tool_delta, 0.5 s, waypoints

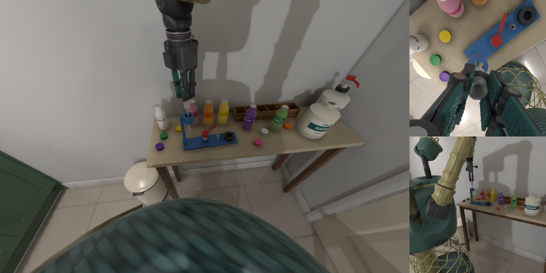R -66 250 422, 0 100 -1, 71 0 -70, 19. Base. Camera 535, 0 75 66, 100 0 0

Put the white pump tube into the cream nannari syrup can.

R510508383500500500483 B500500500
